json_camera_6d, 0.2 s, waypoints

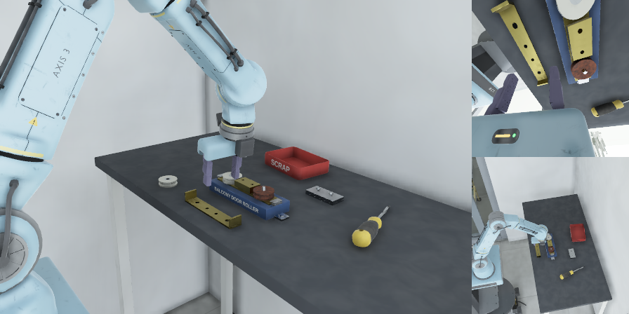R -6 33 884, -7 88 47, 84 -19 50, 56. Base. Camera 412, 1 -94 -33
{"arm": {"position": [-0.006, 0.033, 0.884], "rotation": [-0.533, -0.430, 0.728, 0.843, -0.194, 0.503], "gripper": 0.056}, "base": [0.000, 0.000, 0.000]}

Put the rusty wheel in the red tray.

{"arm": {"position": [0.072, 0.035, 0.881], "rotation": [-0.265, -0.741, 0.617, 0.953, -0.103, 0.285], "gripper": 0.056}, "base": [0.000, 0.000, 0.000]}
